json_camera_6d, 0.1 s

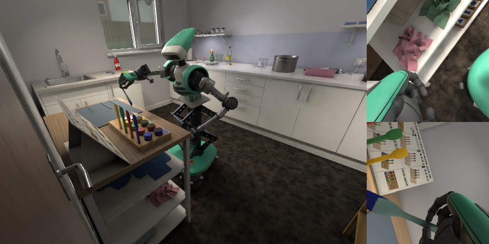R -416 -224 1097, -69 70 17, -23 1 -97, 1, tips 18 34 107, 20 56 108, 7 45 63, -10 43 56, -22 41 51. L 75 267 1287, 41 70 58, 79 -59 15, 12, tips 17 -28 107, 18 -67 108, 6 -43 74, -10 -40 66, -22 -39 59. Base. Camera 1347, -3 -89 -46
{"right": {"position": [-0.416, -0.224, 1.097], "rotation": [0.685, 0.712, -0.152, -0.231, 0.015, -0.973], "gripper": 0.001, "thumb": [0.018, 0.034, 0.107], "index": [0.020, 0.056, 0.108], "middle": [0.007, 0.045, 0.063], "ring": [-0.010, 0.043, 0.056], "little": [-0.022, 0.041, 0.051]}, "left": {"position": [0.075, 0.267, 1.287], "rotation": [-0.443, -0.400, 0.802, 0.795, -0.589, 0.146], "gripper": 0.012, "thumb": [0.017, -0.028, 0.107], "index": [0.018, -0.067, 0.108], "middle": [0.006, -0.043, 0.074], "ring": [-0.010, -0.040, 0.066], "little": [-0.022, -0.039, 0.059]}, "base": [0.000, 0.000, 0.000]}

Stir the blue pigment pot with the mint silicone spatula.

{"right": {"position": [-0.403, -0.227, 1.059], "rotation": [0.654, 0.754, 0.065, 0.002, 0.084, -0.996], "gripper": 0.000, "thumb": [0.019, 0.043, 0.102], "index": [0.021, 0.046, 0.102], "middle": [0.007, 0.045, 0.063], "ring": [-0.010, 0.043, 0.057], "little": [-0.022, 0.042, 0.050]}, "left": {"position": [0.075, 0.267, 1.287], "rotation": [-0.444, -0.400, 0.802, 0.795, -0.589, 0.146], "gripper": 0.012, "thumb": [0.017, -0.028, 0.107], "index": [0.017, -0.067, 0.108], "middle": [0.006, -0.043, 0.074], "ring": [-0.010, -0.040, 0.066], "little": [-0.021, -0.039, 0.059]}, "base": [0.000, 0.000, 0.000]}
